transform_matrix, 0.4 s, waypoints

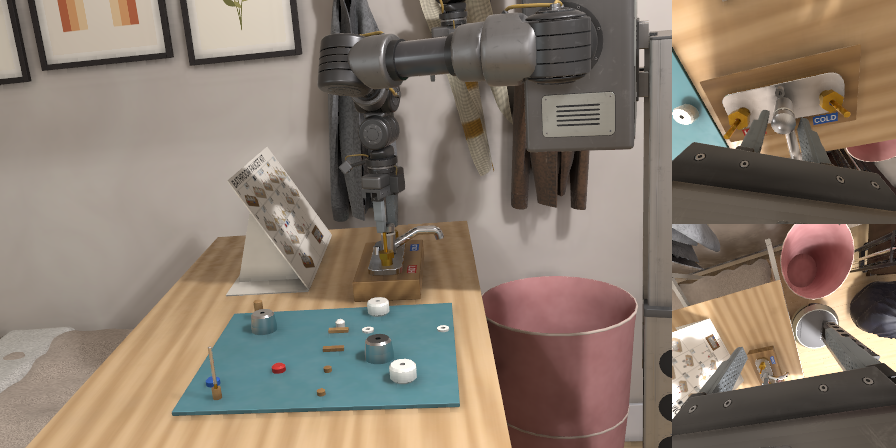R 380 -400 410, -1 0 -100, -97 -23 1, 110. L 468 -20 126, 0 0 -100, -20 -98 0, 41. Base. Camera -57 1492 575, 38 -89 -26, -92 -37 -10
right matrix: 0.235 -0.972 -0.005 0.380 -0.972 -0.235 0.000 -0.400 -0.002 0.005 -1.000 0.410; gripper: 0.110
left matrix: 0.980 -0.200 0.001 0.468 -0.200 -0.980 0.000 -0.020 0.001 0.000 -1.000 0.126; gripper: 0.041
base: 0.000 0.000 0.000

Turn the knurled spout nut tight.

right matrix: 0.235 -0.972 -0.005 0.381 -0.972 -0.235 0.000 -0.400 -0.001 0.005 -1.000 0.410
left matrix: 0.723 0.690 0.000 0.468 0.690 -0.723 0.000 -0.020 0.000 0.000 -1.000 0.126
